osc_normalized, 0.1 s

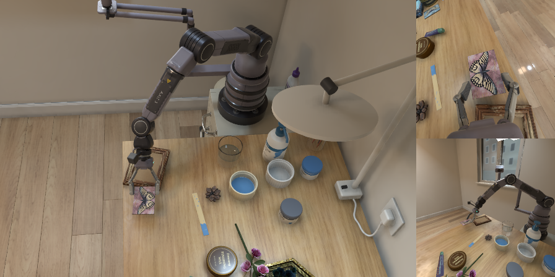R 491 -412 59, 68 -3 -73, -10 -99 -5, 63. Camera 1204 -399 1232, -60 14 -79, 12 99 8

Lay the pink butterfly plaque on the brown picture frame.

[-0.132, 0.004, 0.008, 0.000, 0.002, -0.030, -0.17]
